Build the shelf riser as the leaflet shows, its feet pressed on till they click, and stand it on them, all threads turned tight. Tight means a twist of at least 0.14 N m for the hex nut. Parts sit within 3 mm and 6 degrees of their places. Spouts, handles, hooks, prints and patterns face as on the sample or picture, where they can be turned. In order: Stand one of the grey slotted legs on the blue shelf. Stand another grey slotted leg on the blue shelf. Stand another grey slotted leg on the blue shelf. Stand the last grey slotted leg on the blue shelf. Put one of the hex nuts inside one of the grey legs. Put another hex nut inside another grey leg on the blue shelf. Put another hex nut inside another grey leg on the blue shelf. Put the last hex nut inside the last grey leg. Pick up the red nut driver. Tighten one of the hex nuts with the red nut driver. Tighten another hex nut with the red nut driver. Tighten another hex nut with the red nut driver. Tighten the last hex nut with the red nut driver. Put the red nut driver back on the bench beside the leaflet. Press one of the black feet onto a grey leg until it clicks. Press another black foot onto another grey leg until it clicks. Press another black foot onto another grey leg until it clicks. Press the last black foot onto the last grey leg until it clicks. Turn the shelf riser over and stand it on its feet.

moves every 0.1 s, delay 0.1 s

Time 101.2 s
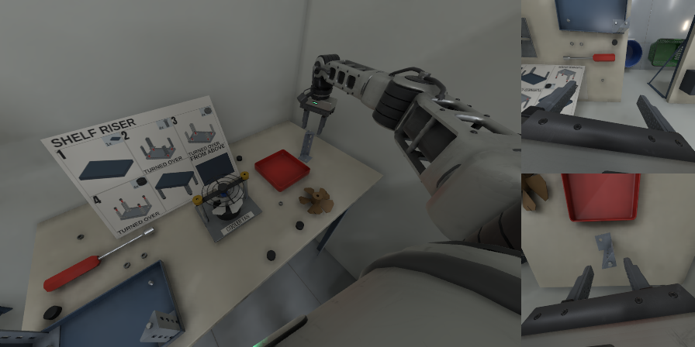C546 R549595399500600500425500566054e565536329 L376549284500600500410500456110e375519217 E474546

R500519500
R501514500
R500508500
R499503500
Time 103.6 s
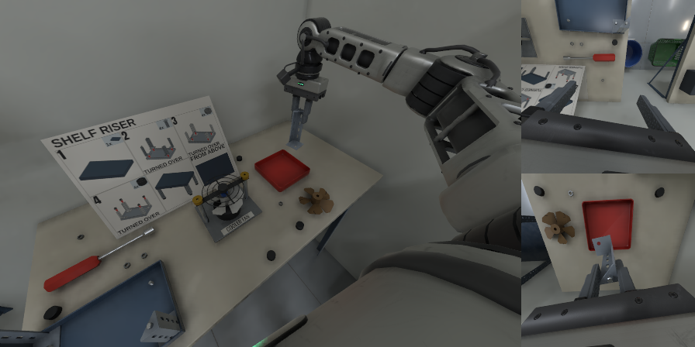C546 R527569376500600501427500568027e577526325 L376549284500600500410500456110e375520216 E474546

R466487465
R466489465500502500500
R466491465500503500500
R465492465
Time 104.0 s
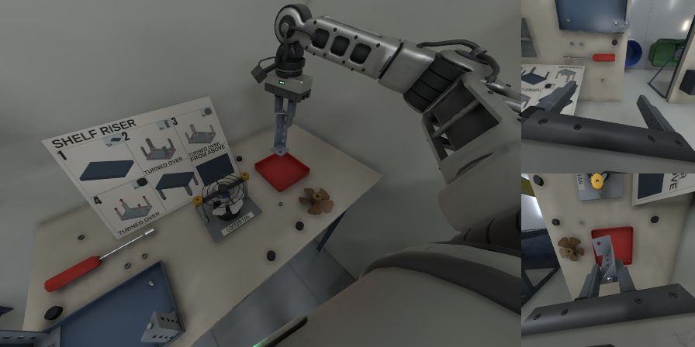C546 R510564359501600500430500571027e573525326 L376550284500600500410500456110e375520216 E474546

R465493465499502501500
R465495464500503501500
R466497464500503500500e476494505
R466498465e475492504
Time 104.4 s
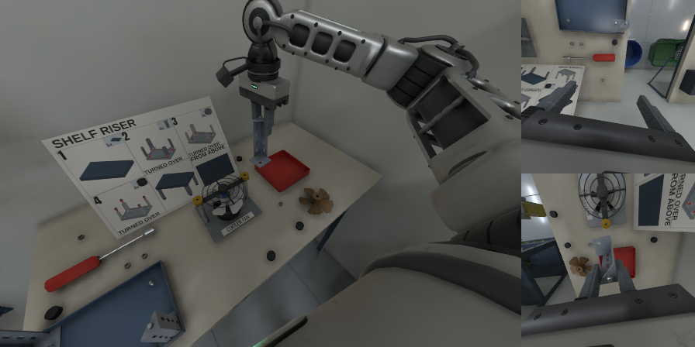C546 R495561343500600500432500574027e564523329 L376549284500600500410500456110e375520217 E474546

R465499465500502500500 Le500498499
R465501464500503500500
R465503464 L500500500
R466504464499502501500
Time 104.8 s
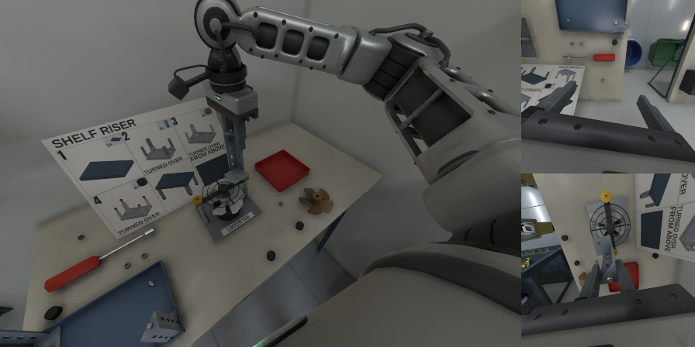C546 R479562327501600500435500576027e550521330 L376550284500600500410500456110e375519216 E474546

R466504465499503501500
R466506465500502500500
R466508465500502500500
R466510465500502500500
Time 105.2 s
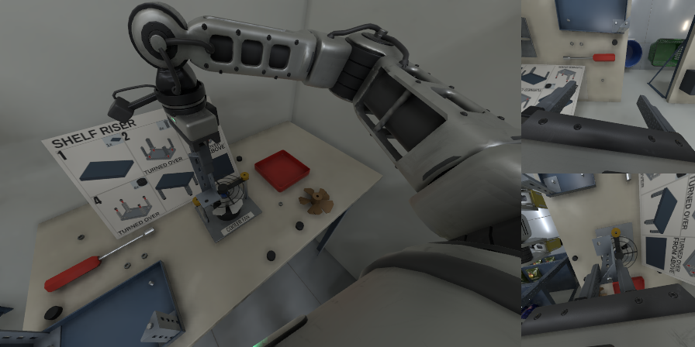C546 R466564313501600500437500578027e533521329 L376550284500600500410500456110e375519216 E474546

R467512466500502501500
R467515466500502501500
R468517467500502500500
R469521468500502500500
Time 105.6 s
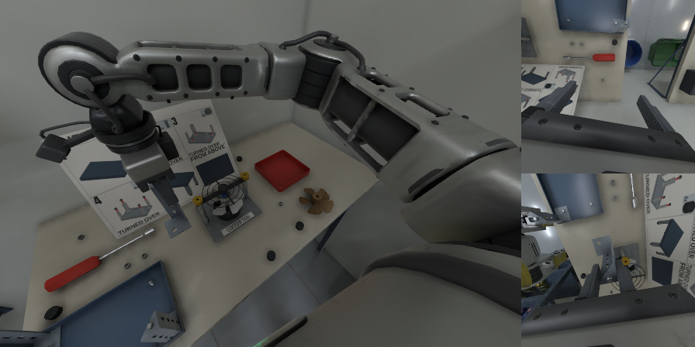C546 R451571298500600500440500580027e516523323 L376550284500600500410500456110e375519216 E474546

R471525470
R475529474
R479532478
R485531484
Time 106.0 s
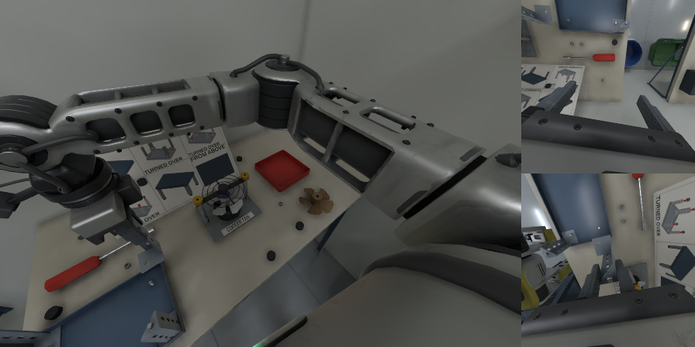C546 R439583285501600500441500581027e503529315 L376550284500600500410500456110e375519217 E474546

R490528490
R495520494
R498512498
hold
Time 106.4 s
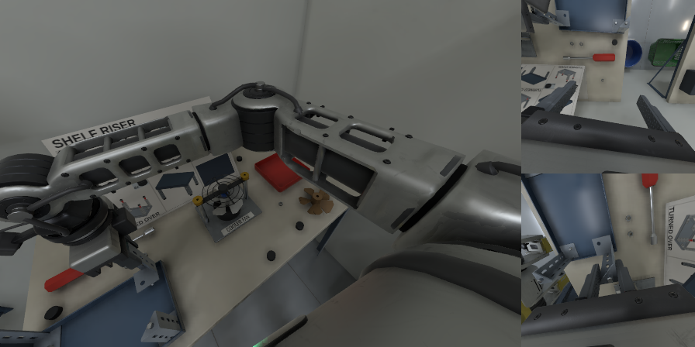C546 R435594281500600500441500581027e500534312 L376550284500600500410500456110e375519216 E474546

R500501500
hold
hold
R501501501
R501504502500501500500
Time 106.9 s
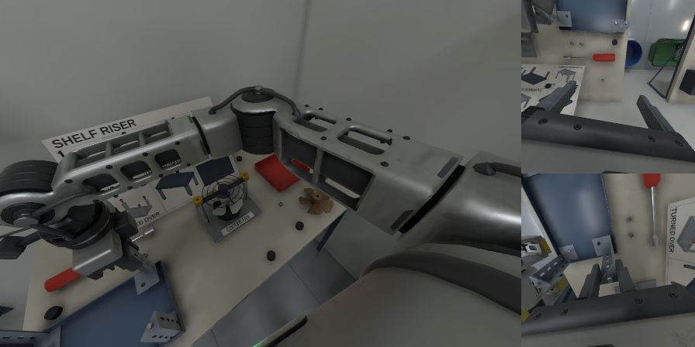C546 R435595281500600500441500581027e500534313 L376550284500600500410500456110e375519216 E474546

R501507503
R501508504501501500500
R500506504
R500504504
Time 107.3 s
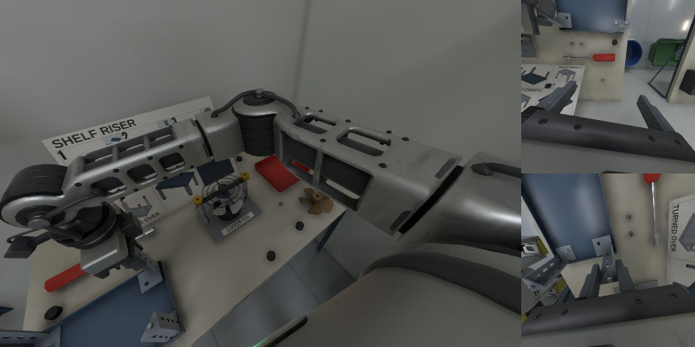C546 R435598283500600501442499581027e500536313 L376550284500600500410500456110e375519216 E474546

R501502504
R501501504
R501502504
R501504504
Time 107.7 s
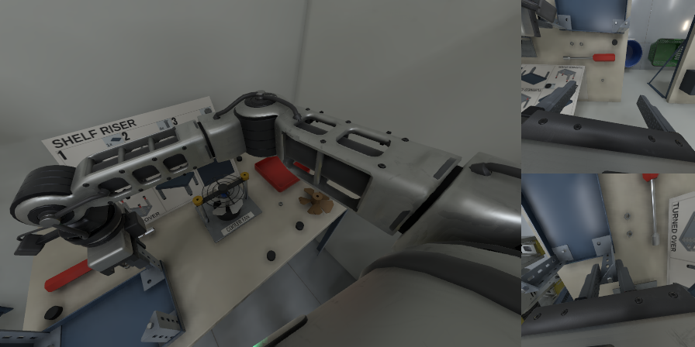C546 R435599284500600500442500581027e501536314 L376550284500600500410500456110e375519217 E474546

R501507503
R500508502
R500507502
R500505502
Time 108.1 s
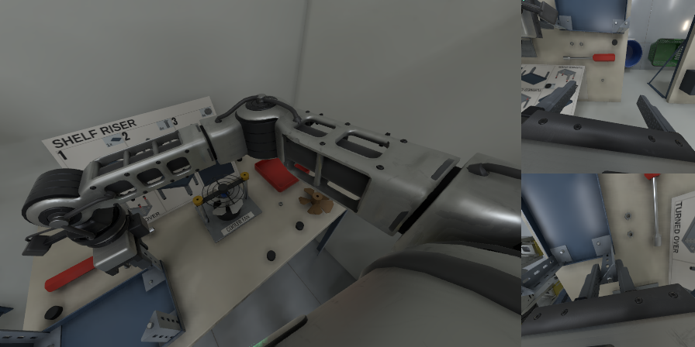C546 R435602284500600500442500581027e501538313 L376550284500600500410500456110e375519217 E474546

hold
hold
R501501502501500499527
hold
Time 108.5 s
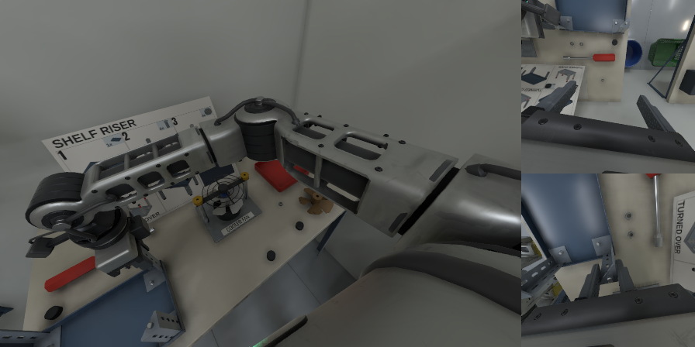C546 R436603284501600500442500581048e501538313 L376550284500600500410500456110e375519217 E474546

hold
hold
hold
hold
hold
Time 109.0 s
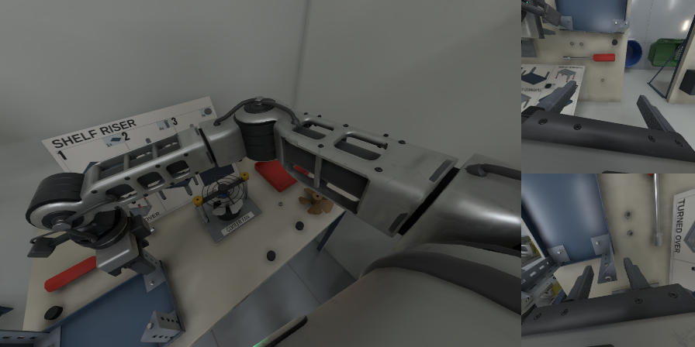C546 R436603284501600501442500581054e501538313 L376550284500600500410500456110e375519216 E474546

R500498500
R500494500
R500488500
R500482500
R500478500
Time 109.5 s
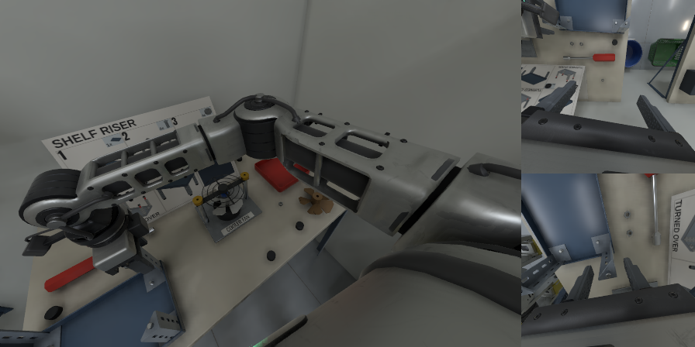C546 R436598284501600501442500581054e501535313 L376550284500600500410500456110e375519216 E474546

R500478500
R500483500
R500489500
hold
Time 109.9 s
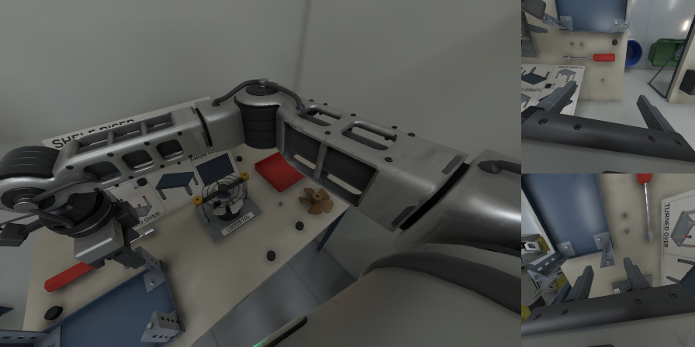C546 R436590284501600501442500581054e501531314 L376550284500600500410500456110e375519216 E474546

R500499500
hold
hold
B500500503
B500500513
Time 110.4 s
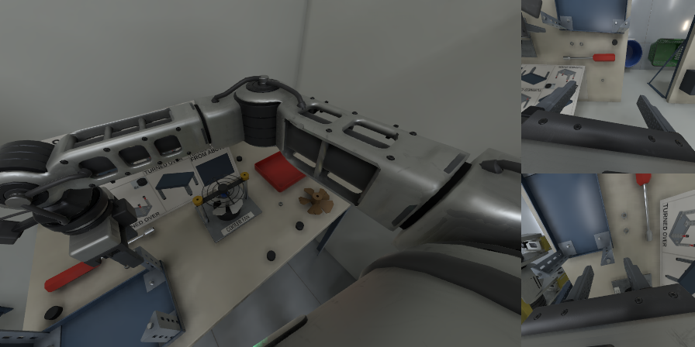C546 R436590284501600501442500581054e501531314 L376550284500600500410500456110e375519217 E474546

B500500527
R499500499 L499500499 B500500540
L499500498 B500500552
B500500561
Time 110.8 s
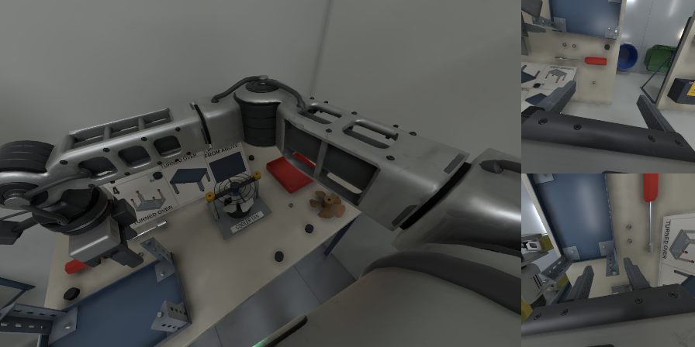C546 R435590284501600501442500581054e503531314 L376550284500600500410500456110e375519219 E474546

L499500499 B500500567
B500500571
B500500572
B500500570
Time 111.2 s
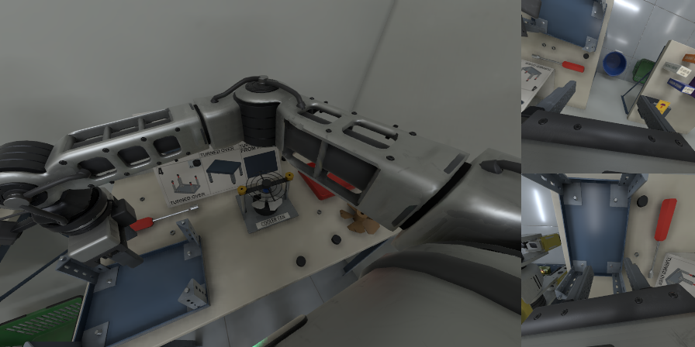C546 R436590284501600501442500581054e501531314 L376550284500600500410500456110e375519216 E474546

B500500565
R500500500 B500500557
B500500547
L501500501 B500500535
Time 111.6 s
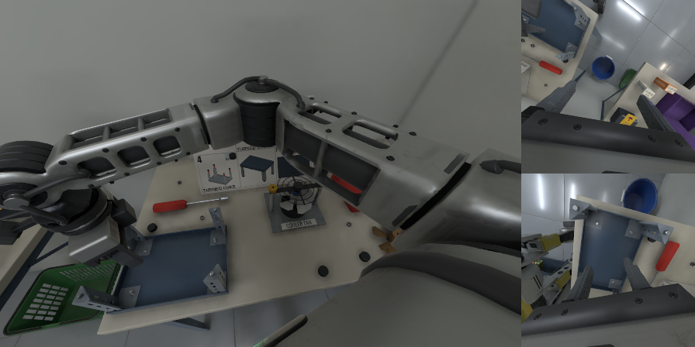C546 R435590284501600501442500581054e502531314 L376550284500600500410500456110e375519218 E474546

B500500522
B500500509
R501500501 L501500502
hold
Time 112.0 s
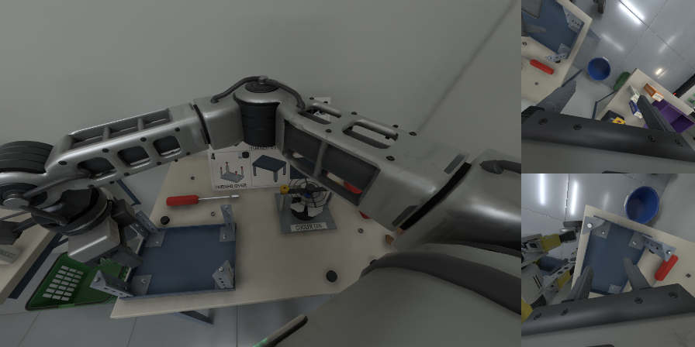C546 R436590284501600501442500581054e501531314 L376550284500600500410500456110e375519216 E474546

L500500500
hold
hold
hold
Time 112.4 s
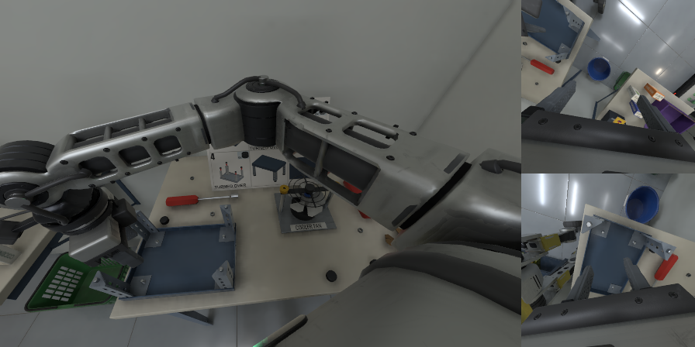C546 R436590284501600501442500581054e501531314 L376550284500600500410500456110e375519217 E474546

R499502506500502499500
R498505514500504497475
R498509525500508495500
R499513533500511494500
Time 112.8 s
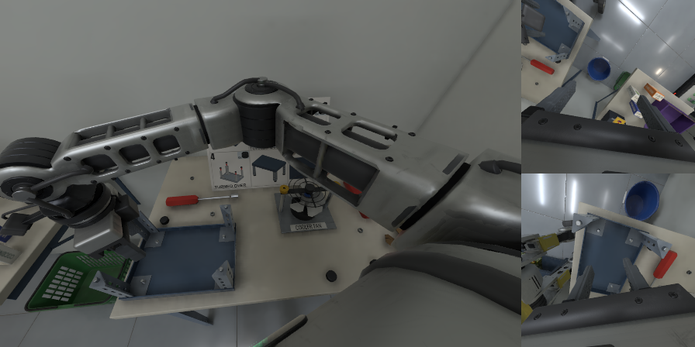C546 R435592291505600500447502585029e500532313 L376550284500600500410500456110e375519217 E474546

R504516539501512492500
R509517541501513491500
R515517539502513492500
R522518536503513492500
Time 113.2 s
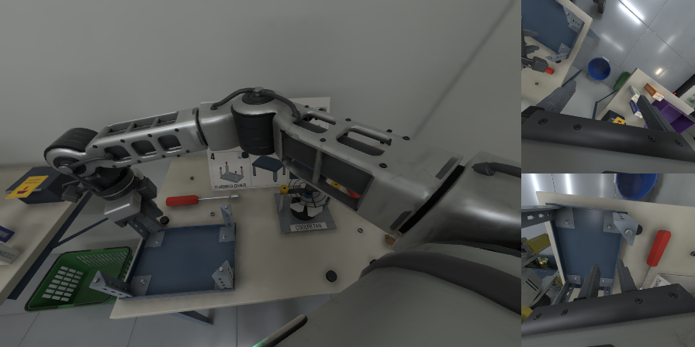C546 R439599308518598499466507594029e501536313 L376550284500600500410500456110e375519216 E474546

R529517532503513491500
R535517528503513491500
R539516523503513492500
R541514519504513492500
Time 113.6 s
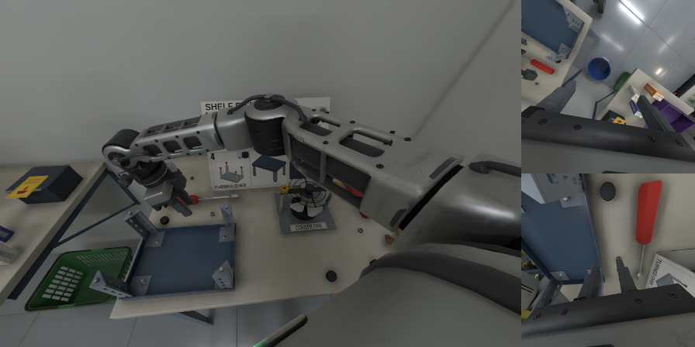C546 R456608321532595499489505599029e507539318 L376550284500600500410500456110e375519216 E474546

R541512515504512491500
R538511511504511492500
R529508507503508494500
R519504504502505496500
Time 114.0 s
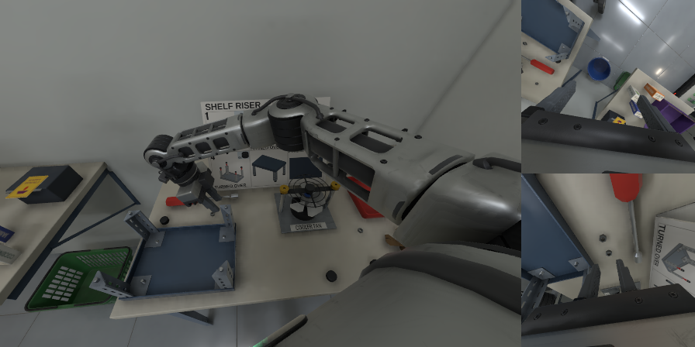C546 R470612326541591498503501600029e516540323 L376550284500600500410500456110e375519216 E474546

R509502501
hold
hold
hold
R500503500500502500500
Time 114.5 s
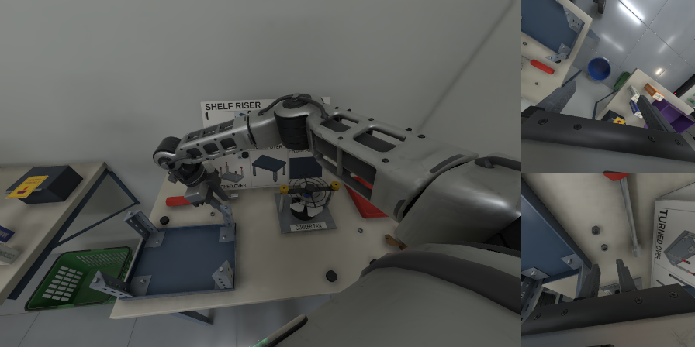C546 R472612326542591498505500600029e518541323 L376550284500600500410500456110e375519216 E474546

R500507500500505500500
R500513499500509500500
R500518498500511500500
R500519498500510500500
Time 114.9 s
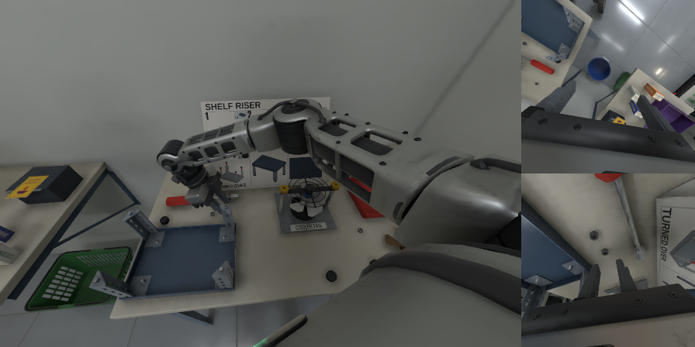C546 R472619325542591492519500598029e517544322 L376550284500600500410500456110e375519216 E474546

R500516499500508500500
R500512499500505500500
R500508500
R500504500
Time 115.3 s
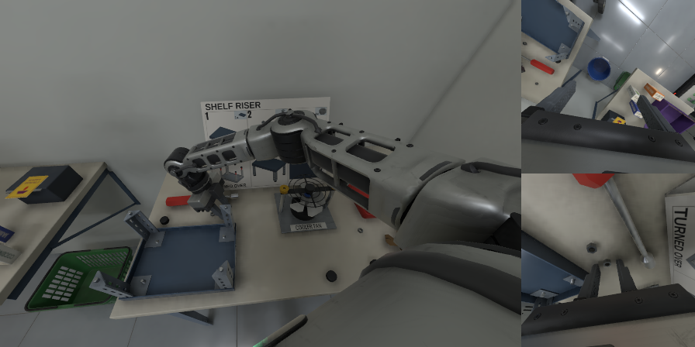C546 R472623325541590489525500597029e516548321 L376550284500600500410500456110e375519217 E474546

hold
R500502500500500500470
hold
hold
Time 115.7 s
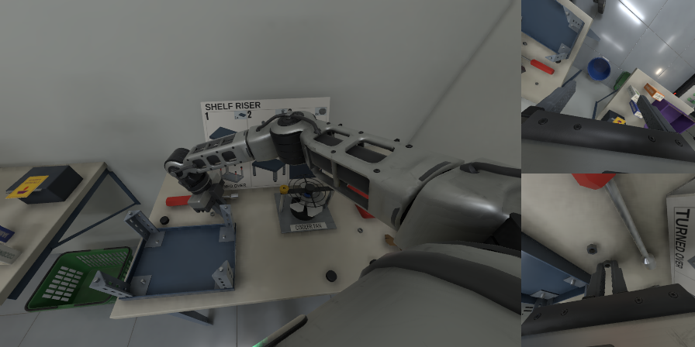C546 R472623325541590489525500597012e516548321 L376550284500600500410500456110e375519217 E474546

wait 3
R499499500
R497495499500501501500
R491487497500503501500
R484482492500506500500
R479482481500508500500
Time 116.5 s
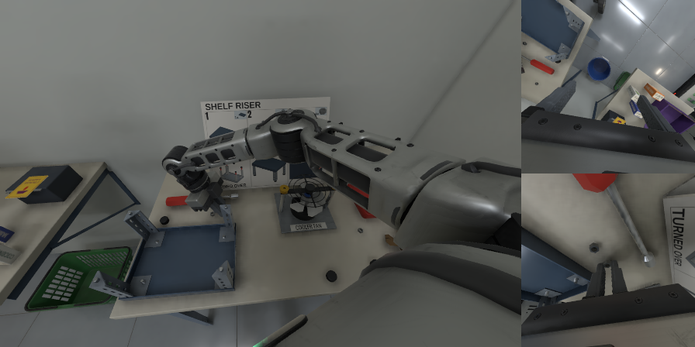C546 R468618323540591487530500595012e514546320 L376550284500600500410500456110e375519216 E474546

R479484472500510500500
R487489463500511500500
R496494456500511500500
R506498454500511500500
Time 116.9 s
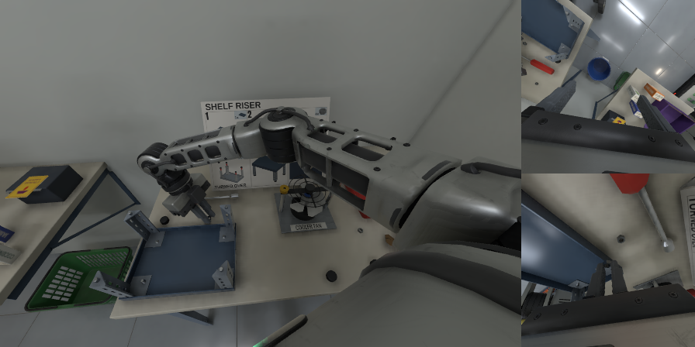C546 R462613307537591482545500590012e512545319 L376550284500600500410500456110e375519216 E474546

R513501455500511500500
R517504457499511500500
R520505460499511500500
R520505466499510499500
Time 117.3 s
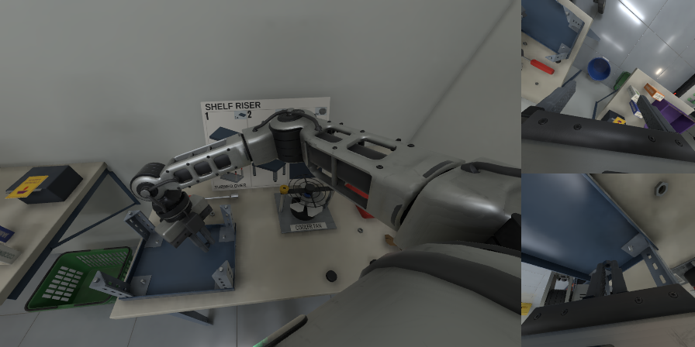C546 R468614290534591476557500582012e518548322 L376550284500600500410500456110e375519217 E474546

R518505474499508499500
R513504483499505500500
R507502491500503500500
R503501496
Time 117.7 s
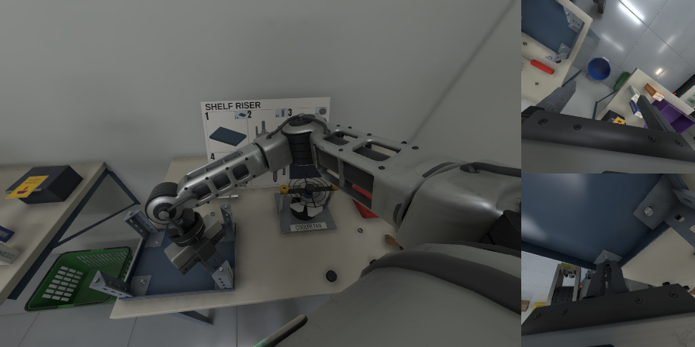C546 R475616280532591472565500576012e522550323 L376550284500600500410500456110e375519216 E474546

hold
hold
hold
R500502500
R500504501
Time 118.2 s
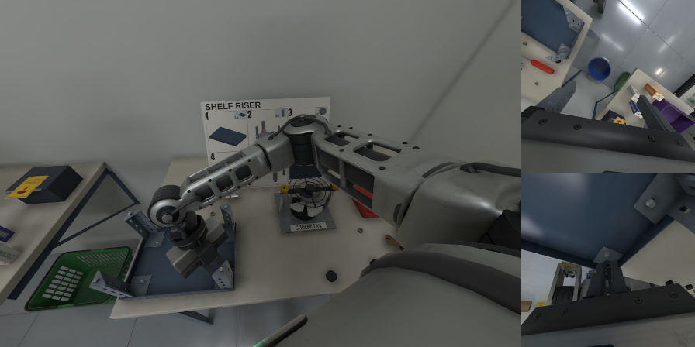C546 R476616280532591472566500575012e523550323 L376550284500600500410500456110e375519216 E474546

R500506501
R500507500
R500507500
R500505500
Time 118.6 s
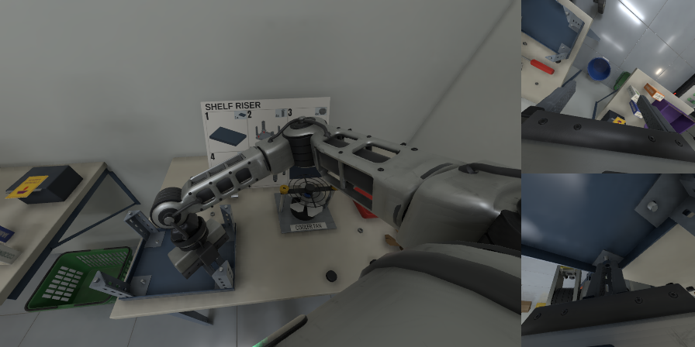C546 R476619280532591472566500575012e523552323 L376550284500600500410500456110e375519216 E474546

R500504500
hold
hold
hold
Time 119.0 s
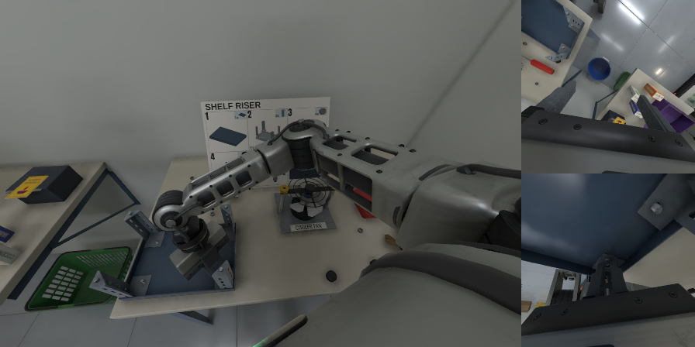C546 R476620280532591472566500575012e522552322 L376550284500600500410500456110e375519216 E474546

R500501500500500500512
hold
R500500500
hold
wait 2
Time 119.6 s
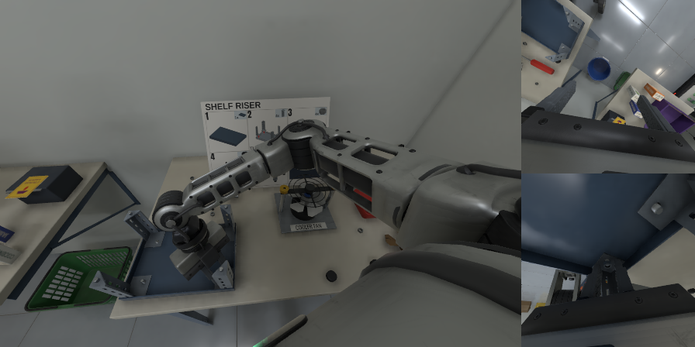C546 R476620280532591472566500575024e522552322 L376550284500600500410500456110e375519216 E474546

R499498501
R498494502
R496488504
R492481507
R491473512
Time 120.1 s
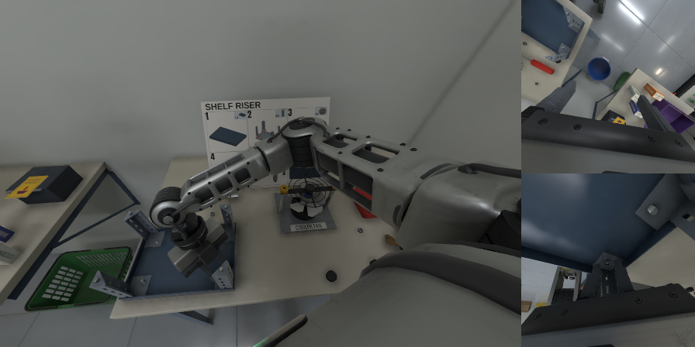C546 R474615282532591472566500575024e522550323 L376550284500600500410500456110e375519216 E474546

R494467516
R500462518500501500500
R508460520500502500500
R517461521501504500500
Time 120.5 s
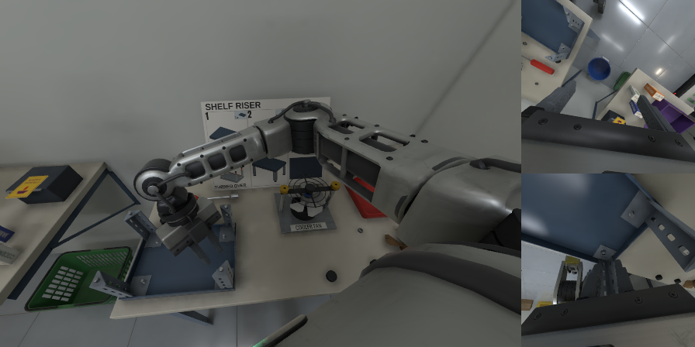C546 R473601288531591472567500575024e525540326 L376550284500600500410500456110e375519216 E474546

R524465522501508500500
R530470521502511501500
R536475520502514501500
R540480519502516501506
